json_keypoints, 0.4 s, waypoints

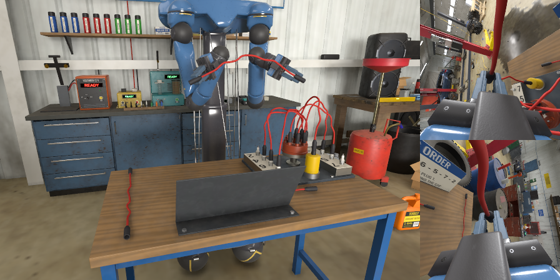R 545 -211 448, 70 -59 -41, 17 -42 89, 18. L 546 208 447, 75 53 -40, -18 -42 -89, 18. Base. Camera 1540 -358 515, -94 19 -30, 20 98 0
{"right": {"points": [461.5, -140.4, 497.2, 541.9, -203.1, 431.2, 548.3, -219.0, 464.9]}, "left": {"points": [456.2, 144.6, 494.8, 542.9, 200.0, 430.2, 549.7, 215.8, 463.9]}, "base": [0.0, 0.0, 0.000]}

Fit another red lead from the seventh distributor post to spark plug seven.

{"right": {"points": [461.0, -139.2, 497.6, 543.0, -205.7, 439.6, 546.4, -214.1, 457.5]}, "left": {"points": [455.7, 145.7, 494.9, 544.1, 204.6, 438.3, 547.6, 213.0, 456.1]}, "base": [-29.8, 91.1, -0.027]}
